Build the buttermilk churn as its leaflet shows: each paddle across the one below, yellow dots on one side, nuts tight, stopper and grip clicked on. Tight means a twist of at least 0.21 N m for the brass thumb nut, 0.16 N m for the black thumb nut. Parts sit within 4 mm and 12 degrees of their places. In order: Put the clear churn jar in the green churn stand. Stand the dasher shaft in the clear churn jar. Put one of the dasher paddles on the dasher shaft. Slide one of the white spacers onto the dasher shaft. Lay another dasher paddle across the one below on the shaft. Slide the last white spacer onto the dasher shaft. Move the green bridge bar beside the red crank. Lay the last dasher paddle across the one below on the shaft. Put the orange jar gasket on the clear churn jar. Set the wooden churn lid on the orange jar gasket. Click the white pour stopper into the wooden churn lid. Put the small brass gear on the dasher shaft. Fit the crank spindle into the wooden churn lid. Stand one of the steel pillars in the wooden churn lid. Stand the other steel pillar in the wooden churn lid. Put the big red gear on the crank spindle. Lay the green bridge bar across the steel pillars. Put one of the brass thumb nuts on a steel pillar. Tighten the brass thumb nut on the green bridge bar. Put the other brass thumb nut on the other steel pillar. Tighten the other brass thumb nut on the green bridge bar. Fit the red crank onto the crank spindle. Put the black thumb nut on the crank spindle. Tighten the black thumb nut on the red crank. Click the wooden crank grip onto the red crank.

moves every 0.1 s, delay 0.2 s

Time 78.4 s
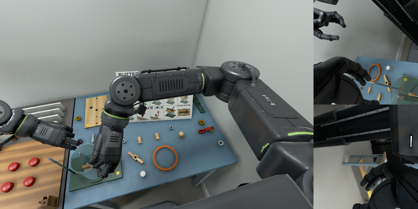C551 R465600283441580487525503403032t513517605i520561605m506561605r492534555l482533550e554570324 L428617302509597523404503528036t513485605i520437606m506437605r492467555l482467550e373551238

R502484499e500481499 L501483499e501480503
hold
R502497499
hold
hold
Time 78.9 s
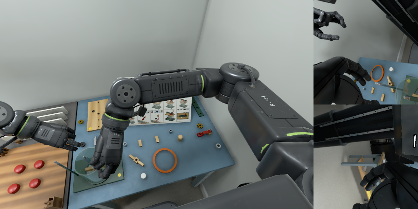C551 R465602283441580487525503403032t513517605i520561605m506561605r492534555l482533550e554571324 L427619302509597523404503527036t513485605i520437606m506437605r492467555l482467550e373551239

L510509494498488499500
L519519489495477499500
L526527484493468499500
L528528482493465499500
L528528483494464498500e500510495
L528528483494464498500e501515498
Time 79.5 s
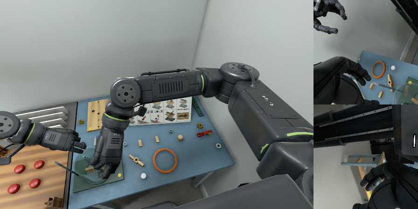C551 R465602283441580487525503403032t513517605i520561605m506561605r492534555l482533550e554571324 L433626299504598519400504503036t513485605i520437606m506437605r492467555l482467550e373553236

L528528485494465497500
L529528487494465497500
L531532489494467497500
L534536492495469497500
L537544497496471497500
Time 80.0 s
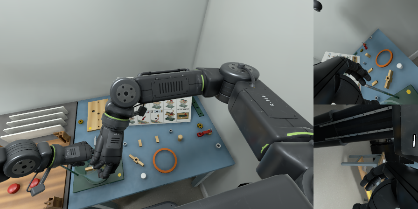C551 R465602283441580487525503403032t513517605i520561605m506561605r492534555l482533550e554571324 L443638293499600509412503453036t513485605i520437606m506437605r492467555l482467550e373562237

L540550503496473498500
L541555511497476498500
L540556519497479498500
L537556527499485499500e541553528
L534554533
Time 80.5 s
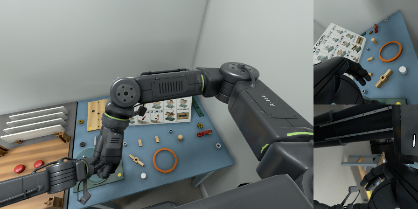C551 R465602283441580487525503403032t513517605i520561605m506561605r492534555l482533550e554571324 L456656292499600501434500425036t513485605i520437606m506437605r492467555l482467550e380581244

L530552538
L527549540
L522542537
L518533531
L511520519
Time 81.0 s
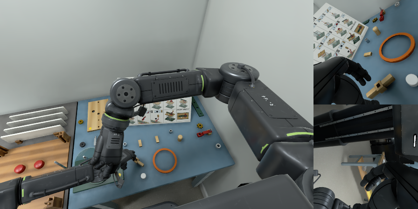C551 R465602283441580487525503403032t513517605i520561605m506561605r492534555l482533550e554571324 L469679306500600499444500417036t513485605i520437606m506437605r492467555l482467550e397600256

L506509509
hold
hold
L500500499500500500500
hold
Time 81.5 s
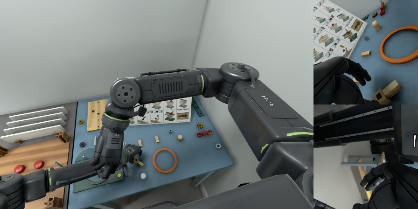C551 R465602283441580487525503403032t513517605i520561605m506561605r492534555l482533550e554571324 L474688314500600500444500417036t513485605i520437606m506437605r492467555l482467550e407605261

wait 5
L500500499
hold
hold
L499507499
L499514500
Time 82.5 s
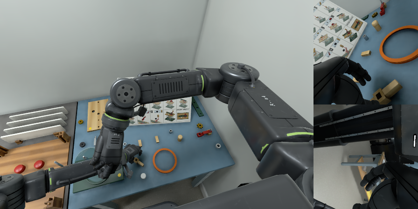C551 R465602283441580487525503403032t513517605i520561605m506561605r492534555l482533550e554571324 L474688314500600500444500417036t513485605i520437606m506437605r492467555l482467550e407605261

L499519500
L500519500
L500518499
L500517499t500496500i500505500m500503500
L500511499t500494500i500507500m500505500
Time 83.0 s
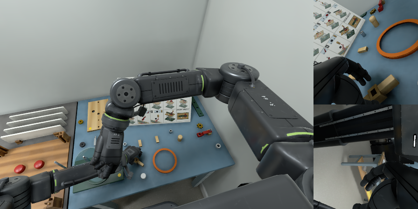C551 R465602283441580487525503403032t513517605i520561605m506561605r492534555l482533550e554571324 L473695314500600500444500417036t513485605i520437606m506437605r492467555l482467550e409607261

Li500507500m500505500
Lt499495500i500507500m500505500
Lt499495500i500507500m500505500
Lt500495500i500507500m500505500
Lt500500499i499502499m500505500
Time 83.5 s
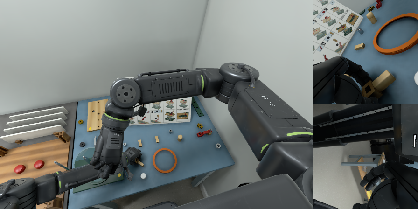C551 R465602283441580487525503403032t513517605i520561605m506561605r492534555l482533550e554571324 L473698314500600500444500417021t512478605i521446606m506444605r492467555l482467550e412609260

Lm500505500
Lt501493498i499506498m499502499
Lt501486497i499508498m499502498r500499498l500500499
Lt502481496i499509498m499504498r500500497l500500498
Li499509498m500505498l501500498
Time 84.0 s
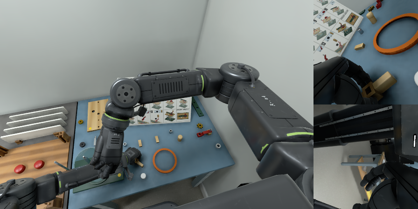C551 R465602283441580487525503403032t513517605i520561605m506561605r492534555l482533550e554571324 L473698314500600500444500417018t512479604i520448606m505447605r492466555l482467550e412609260

Lt502484496r500500498l501500498
L501495499i498510497m500507497r500500498l501500498
L501489499r500500498e494494504
L500480499e489490505
L500475499r500500498l500500498e487488505
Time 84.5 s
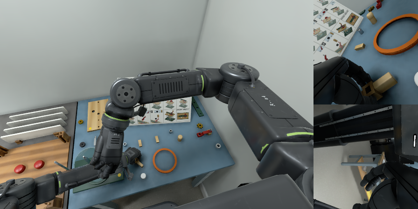C551 R465602283441580487525503403032t513517605i520561605m506561605r492534555l482533550e554571324 L473698314500600500444500417017t512477605i521448606m505446605r492466551l483467547e412609260

L500479499e490490504
Le495494502
Lr500499498l500499498
hold
hold
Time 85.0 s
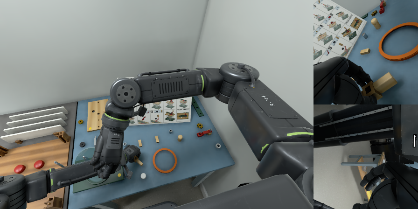C551 R465602283441580487525503403032t513517605i520561605m506561605r492534555l482533550e554571324 L473690314500600500444500417017t512477605i520448606m505446605r492467549l482467545e407605261

L498490480500503500500
L494480460500506500500r499499499l500499499
L491473444500509499500
L490470439500510499500e463482471
L490470438500511499500e465479472
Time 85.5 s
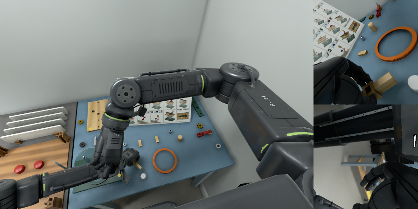C552 R465602282441580487525503403032t513517605i520561605m506561605r492534555l482533550e554571324 L472685304500600500440500420017t512477605i520448606m505446605r491465547l482465543e400603255

L489469439499511499500
L486466442499512499500
L481462447498513499500
L474457457499516499500
L468453468498518499500
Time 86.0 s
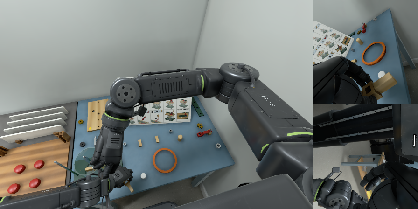C551 R465602283441580487525503403032t513517605i520561605m506561605r492534555l482533550e554571324 L466672280501600500427501431017t512477605i520448606m505446605r491465547l482465542e386593243

L462451485498519499500
L459451500498519499500
L459455516498516499500e484431505
L460459528499514499500e491442506
L462464539499511500500e495458504
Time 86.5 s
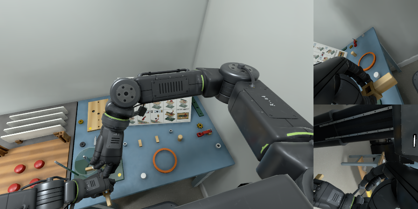C551 R465602283441580487525503403032t513517605i520561605m506561605r492534555l482533550e554571324 L451652274503600498412501452017t512477605i520448606m505446605r491465547l482465542e374566238

L463466546500511500500e498478500
L464467549499511499500e500493501
L465468548499511498500e501496506
L469475544500510498500e503500513
L474484538500508499500e504500518
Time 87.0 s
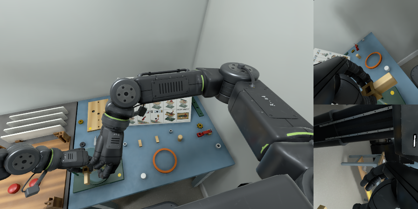C551 R465602283441580487525503403032t513517605i520561605m506561605r492534555l482533550e554571324 L436640291502600496406501465017t512477605i520448606m505446605r491465547l482465542e373556238

L483502526500505500500e504504517
L492515513e504507515
L498517504
hold
hold
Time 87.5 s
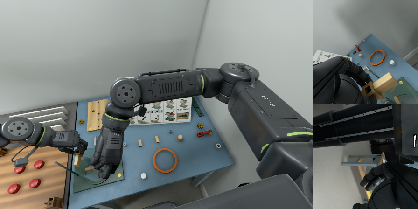C552 R465602283441580487525503403032t513517605i520561605m506561605r492534555l482533550e554571324 L427639303504600495403503474017t512477605i520448606m505446605r491465547l482465542e375558244

hold
hold
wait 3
L502499499
hold
hold
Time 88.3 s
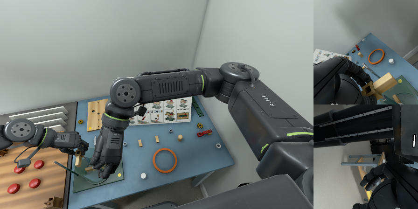C551 R465602283441580487525503403032t513517605i520561605m506561605r492534555l482533550e554571324 L427639303503600496403502474017t512477605i520448606m505446605r491465547l482465542e375558245

L502504500501499500500
L503508500501497500500
L503510499501496500500
L503509499
L502507499501498500500
L502505499
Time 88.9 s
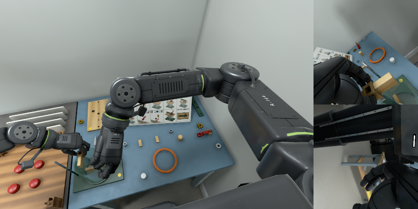C551 R465602283441580487525503403032t513517605i520561605m506561605r492534555l482533550e554571324 L428642303504600497404503471017t512477605i520448606m505446605r491465547l482465542e375559245

L501506499
L501508499
L501510499
L502510499
L502510499
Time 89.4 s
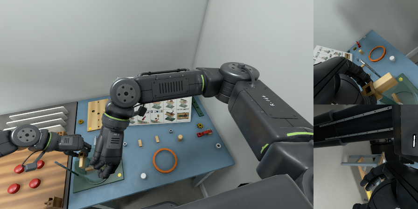C551 R465602283441580487525503403032t513517605i520561605m506561605r492534555l482533550e554571324 L428646303504600497405503470017t512477605i520448606m505446605r491465547l482465542e375561246

L502510499
hold
L501503499
hold
hold
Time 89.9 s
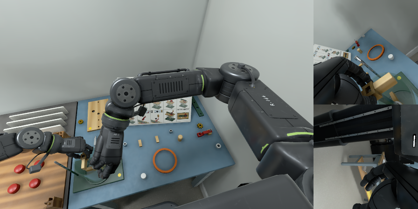C551 R465602283441580487525503403032t513517605i520561605m506561605r492534555l482533550e554571324 L428650303504600497405503470017t512477605i520448606m505446605r491465547l482465542e376563247

L501505500500499500500
L501511500
L501516500499498500500
L501516499499498499500
L501513499
L501510499t502489497i499508498m500505498r500499500e503504506
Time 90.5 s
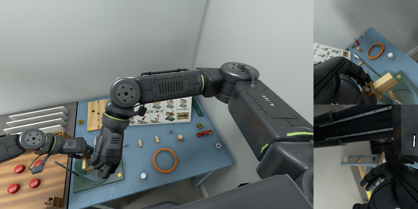C551 R465602283441580487525503403032t513517605i520561605m506561605r492534555l482533550e554571324 L428653303504600497405503469017t512477605i520448606m505446605r491465547l482465542e376565248

Lt501496499i500503499m500502499e502501505
Lt500501500i500499500m500499500r500501500
Lt500501500i500498500m500498500r500501500
Lt500501500i499498500m500498500
Lt500502500i499498500m500497500
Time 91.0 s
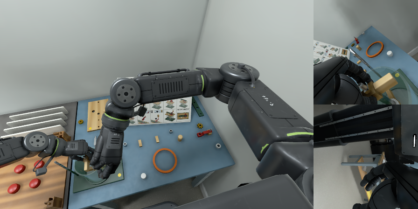C551 R465602283441580487525503403032t513517605i520561605m506561605r492534555l482533550e554571324 L428657303505600497405504468020t512479605i521447606m506445605r491465547l482465542e377567249

Lt500505500i499494500m500495500r500500501l500500501
Lt501505500i500492499m500495500r500500503l500501503
Lt501502500i500494499r500499505l501503504
Lr500501505l500501503
hold
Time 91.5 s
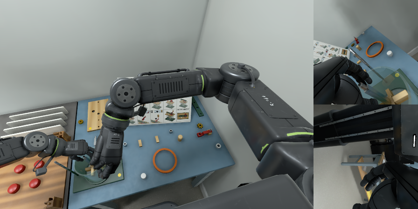C551 R465602283441580487525503403032t513517605i520561605m506561605r492534555l482533550e554571324 L428657303505600497405504468031t512483605i520440606m506440605r491465549l482465544e377567249

Lr500500502l500500501
Li500501500r500500502l500500502
R494493506499505503500t500496500i500504500m500504500 L502489499
R481483519498514509500 L501471499r500500502
R470473532496523514500 L500456505l501500501
R464468540496528518500 L497452514r500500501l501500501
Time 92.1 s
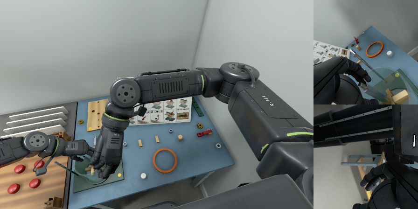C551 R463601284440579488522503403035t512516605i520563605m506563605r492534555l482533550e554571324 L428655303505600497405504468031t512483605i520439605m506439605r492466554l481467548e377565248

R466468545495530519500e509501499 L494461530e502485512
R471470549494530518500e511501499 L490477547l500500501e510495529
R479474553492531517500e515502498 L487490560e518504543
R487478556490531515500 L486498566e523511547
R495482558489532513500 L486500567e529514551
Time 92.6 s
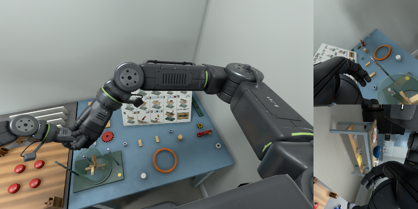C551 R449588302423563511483496401039t512513605i520565605m506565605r492534555l482533550e558571324 L425640315505600497405504468031t512483605i520439605m506439605r492466555l482467549e378560254

R502486559487532512500 L486500566
R508490559487532512500 L487499560
R514496559487532512500 L490499550
R520502558486532511500 L493500535
R527509558486531509500e527496494
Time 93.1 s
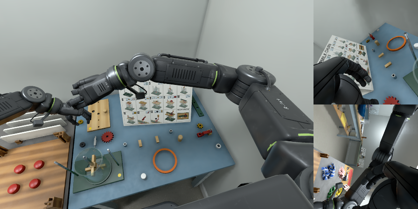C552 R447582327423553536445474421039t512513605i520565605m506565605r492534555l482533550e567573322 L418640341506600496405504468031t512483605i520439605m506439605r492466555l482467550e391567273

R533516555485529507500 L499500506
R538521552485528506500
R540525548485527506500
R542528547485527505500
R545531546485528505500
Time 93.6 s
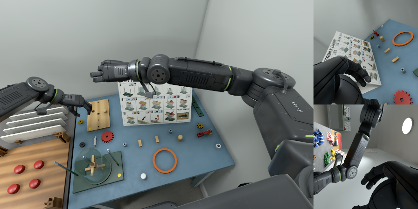C552 R458586349435554553424455454039t512513605i520565605m506565605r492534555l482533550e575573319 L417640348505600496405504468031t512483605i520439605m506439605r492466555l482467550e395568277

R547534543485528505500
R550538536485528504500
R552541528486526502500
R553544520487524501500
R553546513487522500500
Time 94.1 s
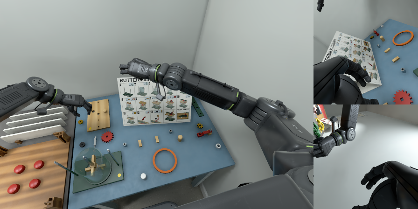C552 R478601369455564562418443500039t512513605i520565605m506565605r492534555l482533550e582595304 L417640348505600497405504468031t512483605i520439605m506439605r492466555l482467550e395568277

R553547509488521500500
R554547506488521500500
R554547505488521499500
R554547504487521499500
R553547504487520499500
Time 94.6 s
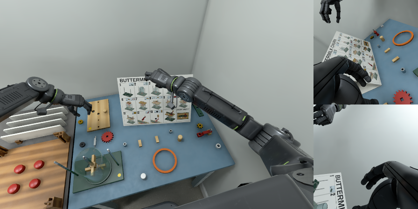C552 R501620375473575560424445535039t512513605i520565605m506565605r492534555l482533550e586606290 L417640348505600497405504468031t512483605i520439605m506439605r492466555l482467550e395568277

R554547503488521499500
R554547499488520499500
R554546493488520499500
R553545485488519498500
R553543478489519497500
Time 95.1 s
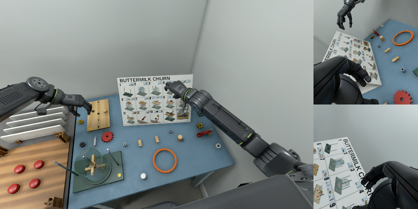C552 R521638376488585552436453561039t512513605i520565605m506565605r492534555l482533550e588611281 L417640348505600497405504468031t512483605i520439605m506439605r492466555l482467550e395568277

R552541471489518496500
R550539467490517495500
R549538464489516495500
R549538464489516495500
R549537464490516496500
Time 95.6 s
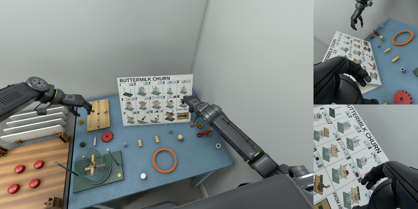C551 R545658366504593537455468584039t512513605i520565605m506565605r492534555l482533550e590616264 L417640349505600497405504468031t512483605i520439605m506439605r492466555l482467550e395568277

R549538463490516496500
R549538463490516496500
R549538463489516495500
R549538463489516495500
R549538463489516495500
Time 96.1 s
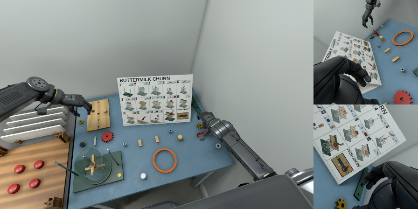C551 R563672352514596523472481594039t512513605i520565605m506565605r492534555l482533550e591617253 L417640349505600497405504468031t512483605i520439605m506439605r492466555l482467550e395569277

R546535466490515496500
R540530470492513497500
R529522477494509497500
R517512486
hold
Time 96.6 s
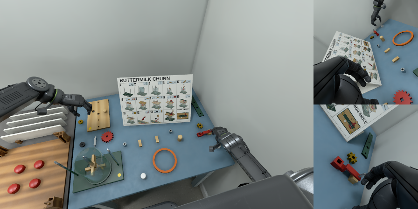C551 R584688337522597504494498600039t512513605i520565605m506565605r492534555l482533550e591617244 L417640349505600497405504468031t512483605i520439605m506439605r492466555l482467550e395569278

hold
R500500499500501500500
hold
hold
hold
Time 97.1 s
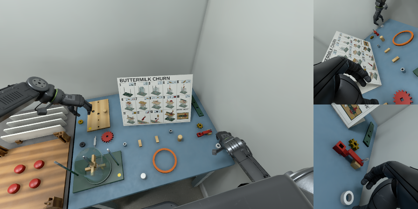C551 R587690334524597501497500600039t512513605i520565605m506565605r492534555l482533550e590617243 L417640349505600497405504468031t512483605i520439605m506439605r492466555l482467550e395569278

hold
hold
L499499498
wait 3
R501510499
R501520500
